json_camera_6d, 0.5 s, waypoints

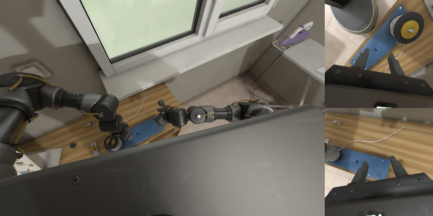R -39 41 735, -55 0 84, 56 -74 37, 60. L -205 154 681, 0 44 90, -86 -46 23, 52. Base. Camera 850, 0 -44 -90
{"right": {"position": [-0.039, 0.041, 0.735], "rotation": [-0.620, -0.669, -0.411, 0.560, -0.743, 0.366], "gripper": 0.060}, "left": {"position": [-0.205, 0.154, 0.681], "rotation": [-0.517, 0.769, -0.376, -0.856, -0.464, 0.229], "gripper": 0.052}, "base": [0.000, 0.000, 0.000]}

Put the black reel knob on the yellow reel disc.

{"right": {"position": [-0.040, 0.041, 0.735], "rotation": [-0.621, -0.668, -0.410, 0.560, -0.744, 0.365], "gripper": 0.060}, "left": {"position": [-0.396, 0.209, 0.678], "rotation": [-0.491, 0.783, -0.382, -0.871, -0.440, 0.219], "gripper": 0.052}, "base": [0.000, 0.000, 0.000]}
